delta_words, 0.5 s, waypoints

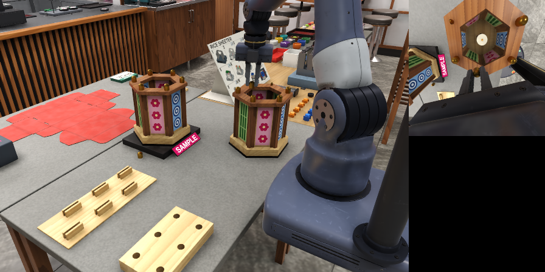R 152 369 1003, -1 100 0, 97 1 -24, 17. Base. Camera 628, 0 49 87, 100 1 0

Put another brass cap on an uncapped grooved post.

R right 76 down 5 away 91 close 16 B500500500
